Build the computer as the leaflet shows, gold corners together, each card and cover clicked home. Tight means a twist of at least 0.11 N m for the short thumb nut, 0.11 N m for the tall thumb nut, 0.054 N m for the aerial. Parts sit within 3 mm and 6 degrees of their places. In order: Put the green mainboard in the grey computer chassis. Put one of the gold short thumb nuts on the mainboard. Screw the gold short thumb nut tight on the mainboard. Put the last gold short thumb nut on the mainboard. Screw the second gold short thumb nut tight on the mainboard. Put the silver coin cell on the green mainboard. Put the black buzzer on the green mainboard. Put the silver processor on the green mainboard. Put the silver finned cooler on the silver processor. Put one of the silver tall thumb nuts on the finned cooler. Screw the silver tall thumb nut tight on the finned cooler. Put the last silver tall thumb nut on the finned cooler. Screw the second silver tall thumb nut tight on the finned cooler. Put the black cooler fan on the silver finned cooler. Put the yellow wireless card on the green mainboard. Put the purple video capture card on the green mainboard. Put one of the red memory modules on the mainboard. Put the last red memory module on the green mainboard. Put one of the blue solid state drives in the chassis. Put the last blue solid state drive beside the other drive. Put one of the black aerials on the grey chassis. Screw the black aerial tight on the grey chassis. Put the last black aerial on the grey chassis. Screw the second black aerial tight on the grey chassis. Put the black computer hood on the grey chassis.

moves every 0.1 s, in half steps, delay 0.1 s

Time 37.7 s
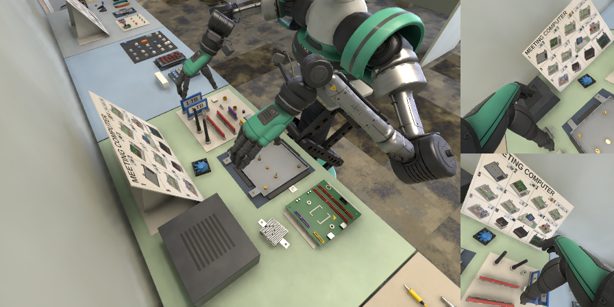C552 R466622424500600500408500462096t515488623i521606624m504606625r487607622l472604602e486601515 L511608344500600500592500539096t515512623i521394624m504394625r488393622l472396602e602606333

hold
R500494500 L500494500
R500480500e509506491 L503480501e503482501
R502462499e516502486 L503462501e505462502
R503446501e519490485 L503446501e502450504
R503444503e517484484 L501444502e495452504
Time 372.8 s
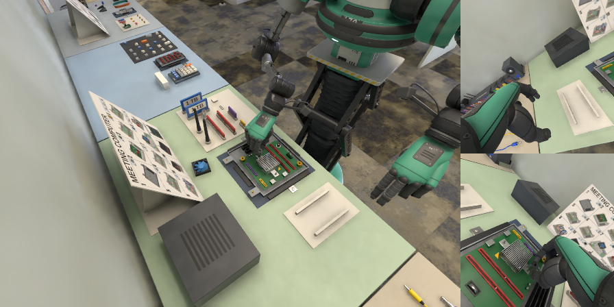C552 R517658383495600494434493426005t515533624i517561625m506545570r490542562l479541556e530625489 L585618323500600500573500569068t515495625i523412626m506411626r490460566l479461559e680598365

Rt501496500i499505500
Rt497497500i502503500
Rt491500500i507500500
Rt487504500i512496500
Rt488506500i511494500
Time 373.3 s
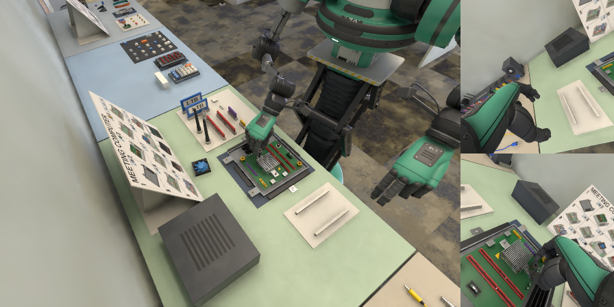C552 R518657383495600494434492426011t513529624i518565625m506545570r490542562l479541556e530625489 L586618323500600500573500569068t515495625i523412626m506411626r490460566l479461559e680598365

Rt495507499i506493499
Rt503509499i499491498
Rt508511498i495489497
Rt510508499i495492498
R500500500i496494498
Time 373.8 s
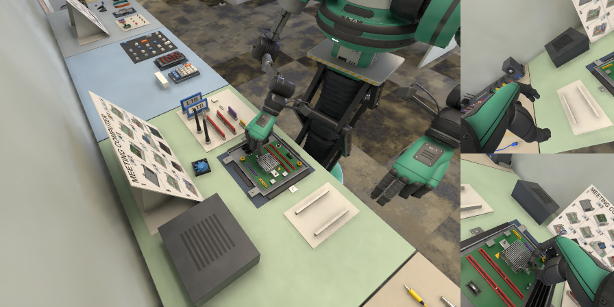C552 R518657383495600494434493426000t504538623i527555624m506545570r490542562l479541556e530625489 L586618323500600500573500569068t516495625i523412626m506411626r490460566l479461559e680598365

Ri496494498
Rt509507498i495493497
Rt510508497
Rt510508496i495492496
Rt511510496i496492496
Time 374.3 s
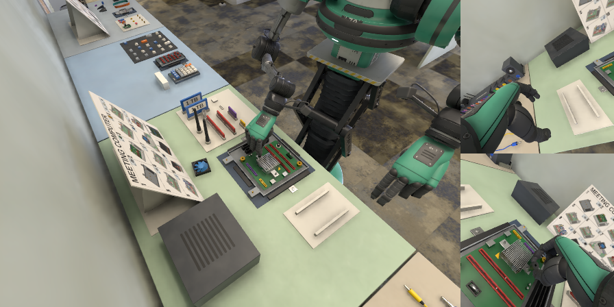C552 R518657383495600494434492426001t507535624i522558625m506545570r490542562l479541556e530625489 L586618323500600500573500569068t515495625i523412626m506411626r490460566l479461559e680598365

Ri496491496
Rt508512497
Rt504500500i498501500
Rt503498499i500503500
Rt502496499i499505500
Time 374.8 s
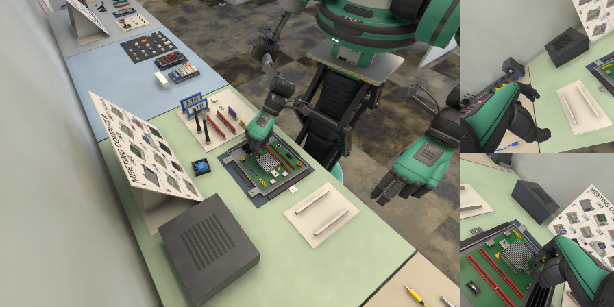C552 R518657383495600494434493426005t515533624i516561625m506545570r490542562l479541556e530625489 L586618323500600500573500569068t516495625i523412626m506411626r490460566l479461559e680598365

Rt499497500i500504500
Rt493498500i505502500
Rt488502500i510498500
Rt487506500i512494500
Rt492507500i508493500
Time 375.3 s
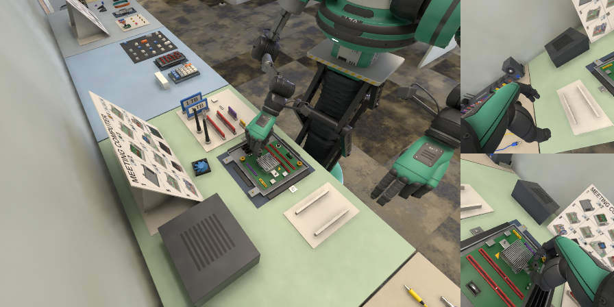C552 R518658383495600494434493426011t510529623i521565625m506545570r490542562l479541556e530625489 L586618323500600500573500569068t515495625i523412626m506411626r490460566l479461559e680598365

Rt500509500i502492499
Rt506511499i496490498
Rt509511498i494489497
Rt509507499i495493498
Rt509506498
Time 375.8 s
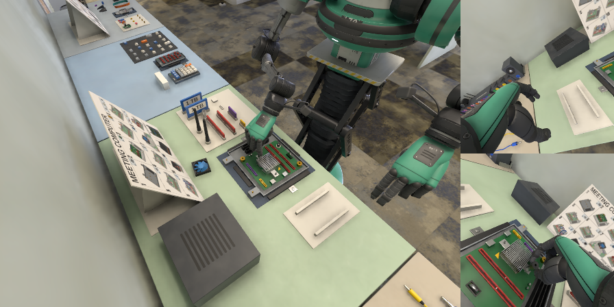C552 R518657383495600494434492426000t504538624i526556625m506545570r490542562l479541556e530625489 L586618323500600500573500569068t515495625i523412626m506411626r490460566l479461559e680598365

Rt510507498
Rt510507497i496493496
Rt511508497i495493496
Rt511509497i495492496
Rt511510497i496491497
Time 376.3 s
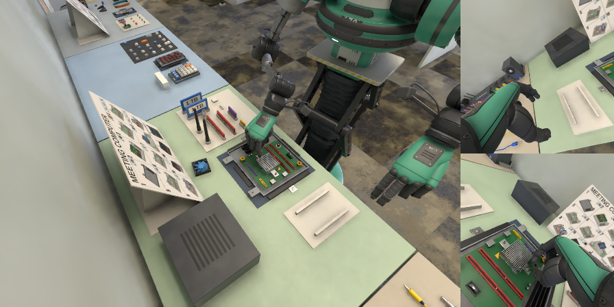C552 R518658383495600494434493426002t508535623i522559625m506545570r490542562l479541556e530625489 L586618323500600500573500569068t516495625i523412626m506411626r490460566l479461559e680598365

hold
Rt508512496
Rt504499500i499501500
Rt503496499i499504499
Rt501496499i499504499
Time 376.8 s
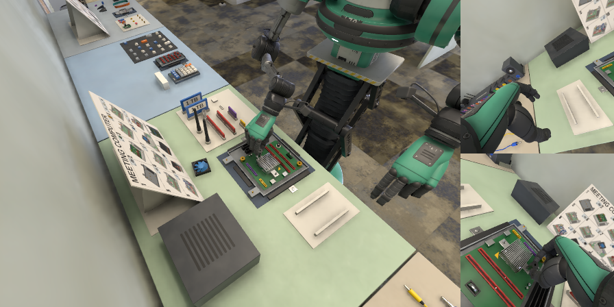C552 R517658384495600494434492426006t515532624i516562625m506545570r490542562l479541556e530625489 L585618323500600500573500569068t515495625i523412626m506411626r490460566l479461559e680598365

Rt497498500i503503500
Rt490501500i508500500
Rt487505500i512496500
Rt488506500i510494500
Rt496508500i504493500
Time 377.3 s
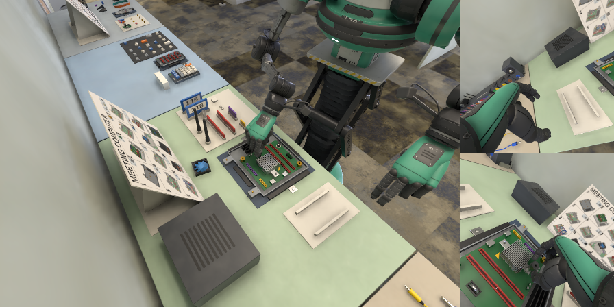C552 R518658383495600494434492426009t507530624i524564625m506545570r490542562l479541556e530625489 L586618323500600500573500569068t516495625i523412626m506411626r490460566l479461559e680598365

Rt504510499i498491498
Rt509511498i495488497
Rt510507499i495492498
hold
Rt510506499i496493497
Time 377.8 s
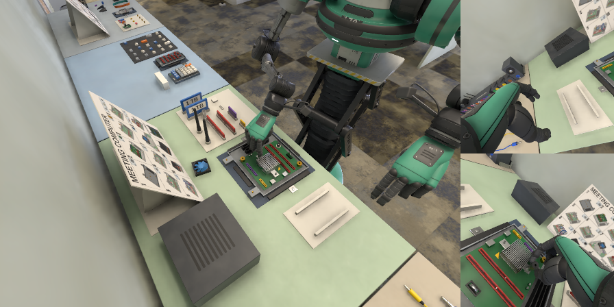C552 R518658383495600494434492426000t505538623i526556625m506545570r490542562l479541556e530625489 L586618323500600500573500569068t516495625i523412626m506411626r490460566l479461559e680598365

Rt510507498i496493497
Rt510508497i495493496
Rt510509496i495492496
Rt510510496i496491496
Rt509511496i497490496
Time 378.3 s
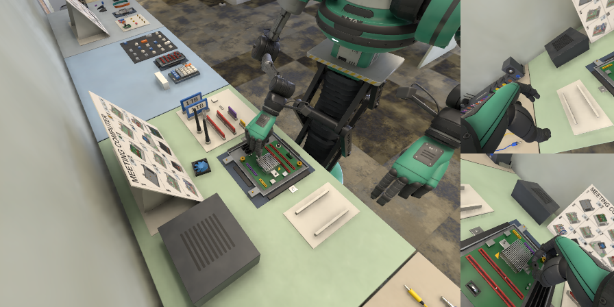C552 R517658383495600494434493426003t510534624i520560625m506545570r490542562l479541556e530625489 L586618323500600500573500569068t516495625i523412626m506411626r490460566l479461559e680598365

hold
Rt503500500i498501500
Rt502497500i499504500
Rt502496500i499505500
Rt499497500i501504500
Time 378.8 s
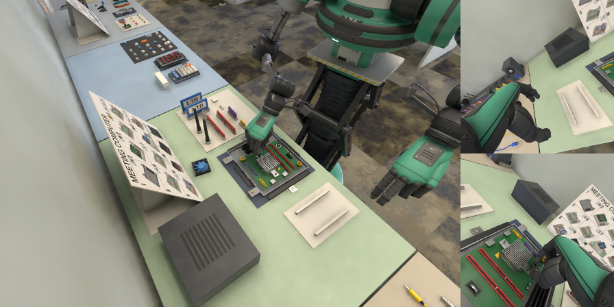C552 R518658383495600494434493426007t515531624i515562625m506545570r490542562l479541556e530625489 L586618323500600500573500569068t516495625i523412626m506411626r490460566l479461559e680598365

Rt493499500i507501500
Rt488503500i512497500
Rt487506500i512494500
Rt493507499i507493499
Rt501509499i500492499
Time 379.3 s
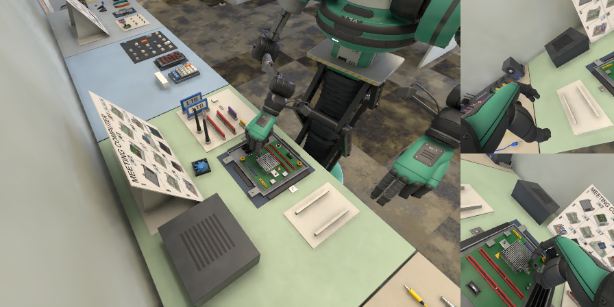C552 R518658383495600494434492426007t505531624i527563625m506545570r490542562l479541556e530625489 L586618323500600500573500569068t515495625i523412626m506411626r490460566l479461559e680598365

Rt507511498i495489497
Rt509511498i494489497
R500500500t509507499i495493498
Rt509506499
Rt510507498i496494497
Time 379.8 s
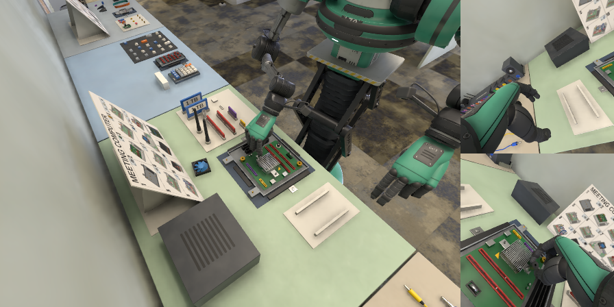C552 R518657383495600494434492426000t505538623i526556625m506545570r490542562l479541556e530625489 L586618323500600500573500569068t516495625i523412626m506411626r490460566l479461559e680598365

Rt510507497i495493496
Rt511508497
Rt511509497i496492497
Ri496491497
Rt509511496
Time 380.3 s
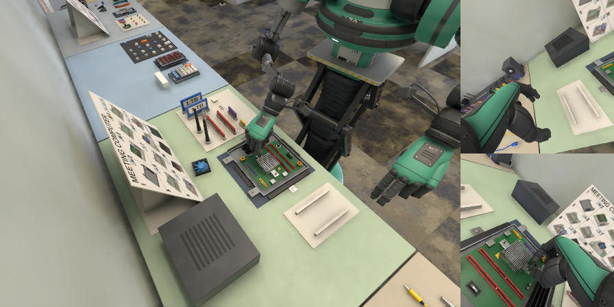C552 R518658383495600494434492426003t510534624i520560625m506545570r490542562l479541556e530625489 L586618323500600500573500569068t516495625i523412626m506411626r490460566l479461559e680598365

Rt508512496
Rt504499500i499502500
Rt503496500i500505500
Rt501496500
Rt495498500i504502500
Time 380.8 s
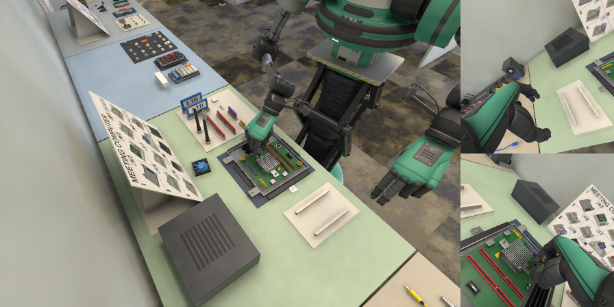C552 R517658383495600494434493426008t516531624i515563625m506545570r490542562l479541556e530625489 L586618323500600500573500569068t516495625i523412626m506411626r490460566l479461559e680598365

Rt489502500i510499500
Rt486505500i512495500
Rt490507499i509494499
Rt498508499i502492499
Rt505510499i496490498
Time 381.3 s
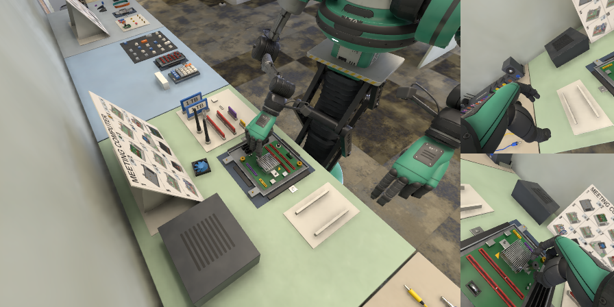C552 R518658383495600494434493426005t503533624i528561625m506545570r490542562l479541556e530625489 L586618323500600500573500569068t516495625i523412626m506411626r490460566l479461559e680598365

Rt509511498i495489497
Rt510507499i496492498
hold
Rt509507498i495493497
Rt510508497
Ri495492496
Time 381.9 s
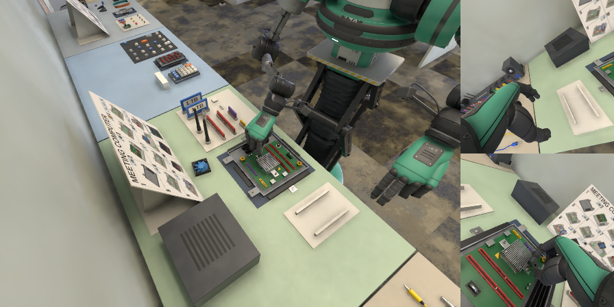C552 R517657383495600494434492426000t506536624i525557625m506545570r490542562l479541556e530625489 L586618323500600500573500569068t516495625i523412626m506411626r490460566l479461559e680598365

Rt511509497i495492496
Rt511510497i495491496
Rt511511496
hold
Rt503499500i499501500
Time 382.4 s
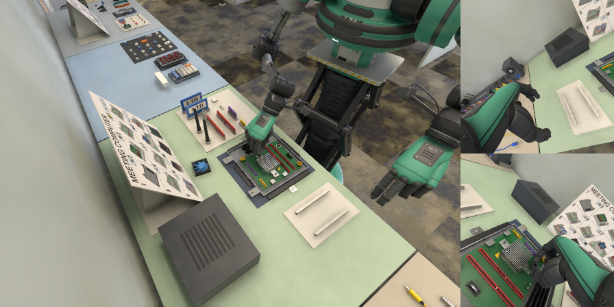C552 R517658383495600494434493426004t514533624i517561625m506545570r490542562l479541556e530625489 L586618323500600500573500569068t516495625i523412626m506411626r490460566l479461559e680598365

Rt502496500i499504500
Rt502496500i499505500
Rt498497500i502503500
Rt491500500i507500500
Rt487504500i512496500
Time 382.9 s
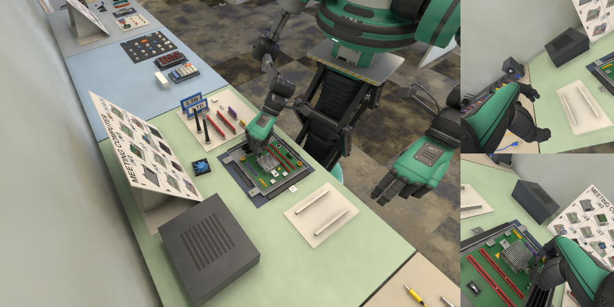C552 R518658383495600494434492426011t516529624i516565625m506545570r490542562l479541556e530625489 L586618323500600500573500569068t515495625i523412626m506411626r490460566l479461559e680598365

Rt487506500i511494500
Rt494507499i505493499
Rt503509499i499491498
Rt509511498i495489497
Rt510508499i495492498
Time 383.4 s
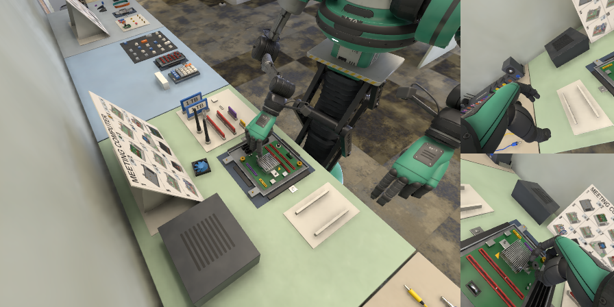C552 R518658383495600494434492426000t503537623i528557624m506545570r490542562l479541556e530625489 L586618323500600500573500569068t516495625i523412626m506411626r490460566l479461559e680598365

hold
Rt509506499
Rt509507498i496493497
Rt510508497i495493496
Rt511508497i495493496
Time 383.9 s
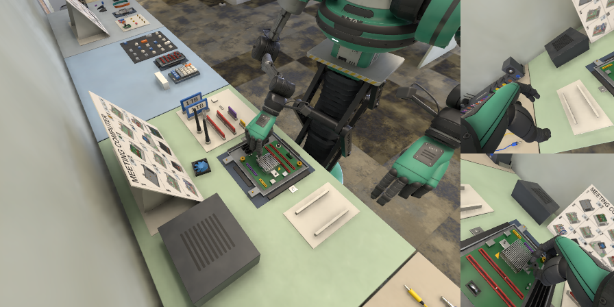C552 R518657383495600494434492426000t506536624i524557625m506545570r490542562l479541556e530625489 L586618323500600500573500569068t515495625i523412626m506411626r490460566l479461559e680598365

Ri495492496
Rt510511497
R500500500t508511496i498490497
Rt504500499i498501500
Rt503498499i498503500
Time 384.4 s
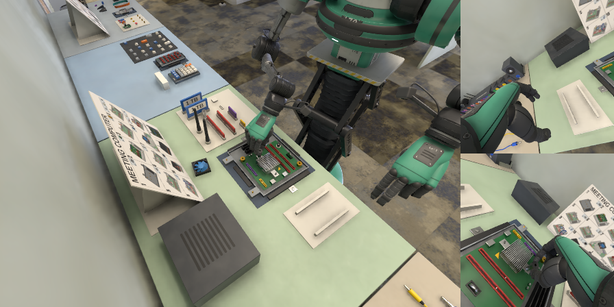C552 R518658383495600494434493426004t514533624i516561625m506545570r490542562l479541556e530625489 L586618323500600500573500569068t515495625i523412626m506411626r490460566l479461559e680598365

Rt503496500i499505500
Rt500497500i501504500
Rt494498500i506502500
Rt488502500i510498500
Rt487506500i512494500
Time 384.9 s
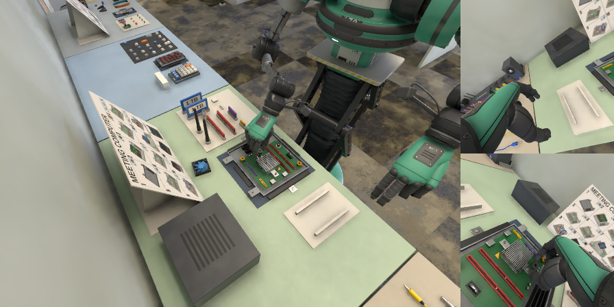C552 R518658383495600494434493426011t515529623i517566625m506545570r490542562l479541556e530625489 L586618323500600500573500569068t516495625i523412626m506411626r490460566l479461559e680598365

Rt492507500i508493500
Rt499509500i501492499
Rt506510499i496490498
Rt508511498i494489497
Rt510507499i496493498
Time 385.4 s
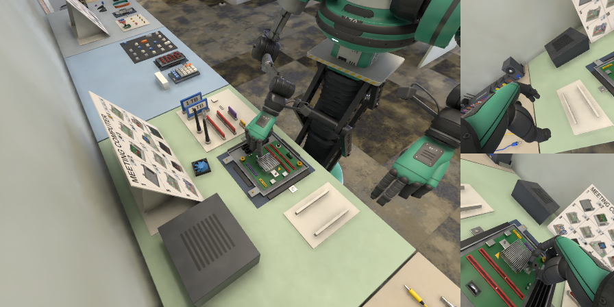C552 R518658383495600494434493426000t504537624i527556624m506545570r490542562l479541556e530625489 L586618323500600500573500569068t515495625i523412626m506411626r490460566l479461559e680598365

Ri496493497
Rt510507498i496493497
Rt510507497i495493496
Rt511508496i495493496
Ri495492496
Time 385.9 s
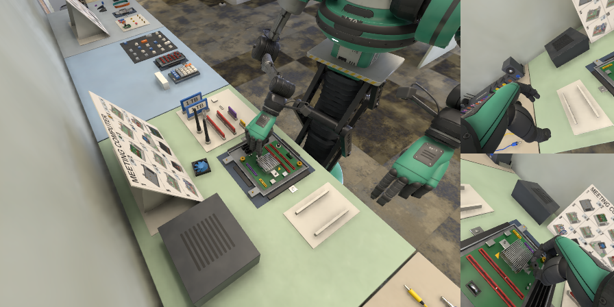C552 R518658383495600494434492426001t507536624i523558625m506545570r490542562l479541556e530625489 L586618323500600500573500569068t516495625i523412626m506411626r490460566l479461559e680598365

Rt510510497
Rt510511497i498490497
hold
Rt505499500i498502500
Rt504496500i498505500
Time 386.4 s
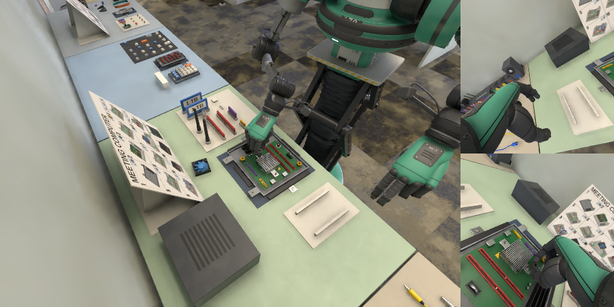C552 R518658383495600494434493425005t513533624i517561625m506545570r490542562l479541556e530625489 L586618323500600500573500569068t515495625i523412626m506411626r490460566l479461559e680598365

hold
Rt497497500i503503500
Rt490501500i509500500
Rt486504500i512496500
Rt488506500i510494500
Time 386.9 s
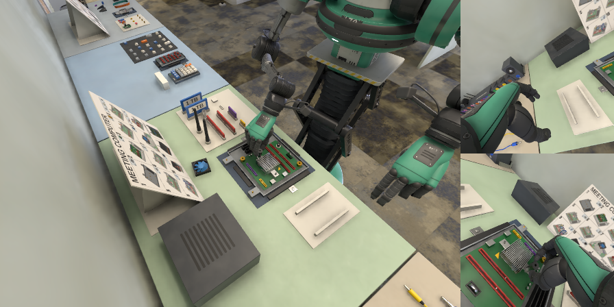C552 R518658383495600494434492426011t513529624i519565625m506545570r490542562l479541556e530625489 L586618323500600500573500569068t515495625i523412626m506411626r490460566l479461559e680598365

Rt496508499i504493499
Rt504510499i498491498
Rt509512498i495489497
Rt510507499i495492498
hold
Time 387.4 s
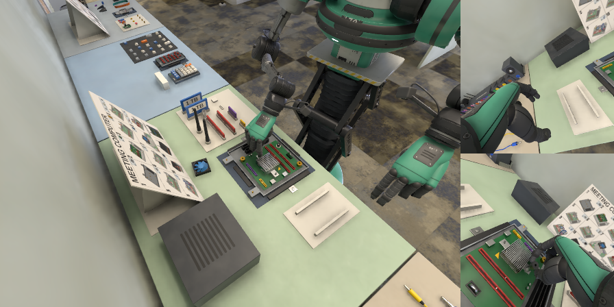C552 R518658383495600494434493426000t504538624i527556624m506545570r490542562l479541556e530625489 L586618323500600500573500569068t515495625i523412626m506411626r490460566l479461559e680598365

Rt509506498i496493497
Rt510507498i496493497
Rt511507497i496493496
Rt511508497i495493496
Rt512509497i495492497
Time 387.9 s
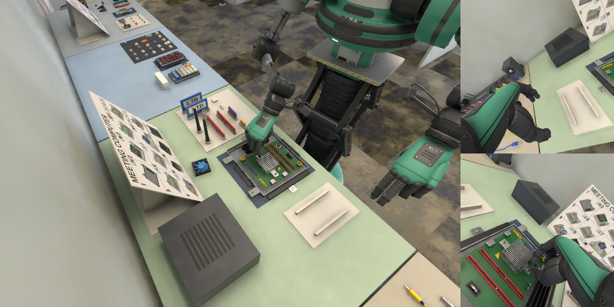C552 R518658383495600494434492425000t506536623i523558625m506545570r490542562l479541556e530625489 L586618323500600500573500569068t516495625i523412626m506411626r490460566l479461559e680598365

Rt512510497
hold
Rt508510497i500490497
Rt507505498i499496498
Rt507497500i498503500
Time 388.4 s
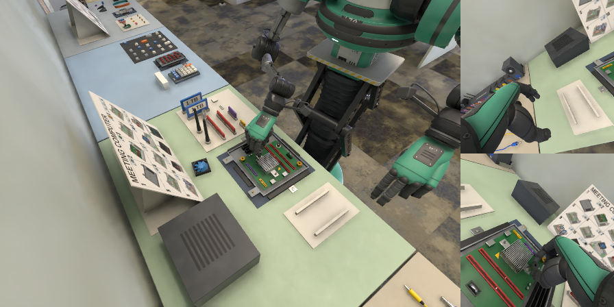C552 R518658383495600494434492425004t510534623i517560625m506545570r490542562l479541556e530625489 L586618323500600500573500569068t516495625i523412626m506411626r490460566l479461559e680598365

Rt507495500i498506500
hold
Rt501498500
Rt499499500i500501500
hold
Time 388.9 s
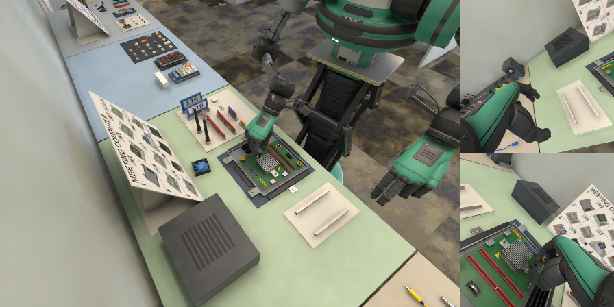C552 R518658383495600494434493426012t516528623i515566625m506545570r490542562l479541556e530625489 L586618323500600500573500569068t516495625i523412626m506411626r490460566l479461559e680598365

Rt500500501
Rt499500501m500499503r500500502l500500501
Rt499500501m500499504l500498503
R500500500m500499504r500498504l500499503
Rt499505500i500496500
Rl500500501
Rt500505500
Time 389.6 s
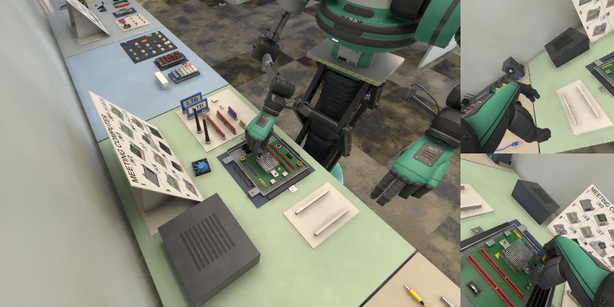C552 R518658383495600494434492426008t515530625i515564625m507544574r490540566l479539559e530625489 L586618323500600500573500569068t515495625i523412626m506411626r490460566l479461559e680598365

Rt500500499i500496501
Rt500502499i500499500
Rt501506498i501496498m500500499r500500499
Rt501511498i501492497m500500497r500500497l501500497
Rt501511497i501491497
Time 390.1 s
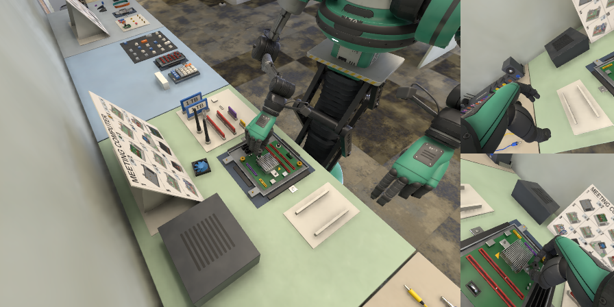C552 R518658383495600494434493426006t515532624i516562625m507544574r490540565l478539559e530625489 L586618323500600500573500569068t515495625i523412626m506411626r490460566l479461559e680598365

Ri501492498m500500497r500500497
Rm500500497r500500497l501501497
Rm500500497
Rm500500497r500500497
Rm500500497r500500497l500500498
hold
Rm500500497r500501498l500500498
